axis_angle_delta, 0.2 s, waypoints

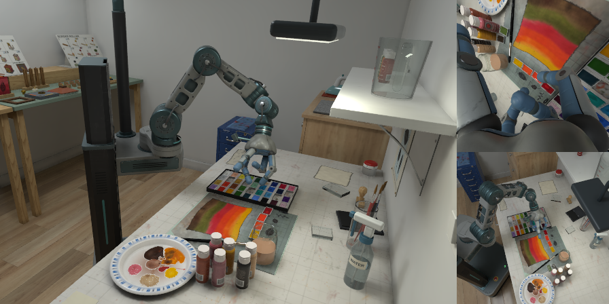R 350 -422 129, -27 -46 -84, 77 43 -48, 84, tips 0 -126 136, 24 0 158, 0 -23 98, -24 0 158. Base. Camera -73 -1317 629, 31 87 -38, 95 -31 6

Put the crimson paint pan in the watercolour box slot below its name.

position: 2.5 -0.6 -2.0; rotation: 0.25 0.78 0.58 15.3; gripper: 8.4; thumb: 0.0 0.1 -0.1; index: -0.1 0.0 0.0; middle: 0.0 0.0 0.0; ring: 0.1 0.0 0.0
base: 0.0 0.0 0.0
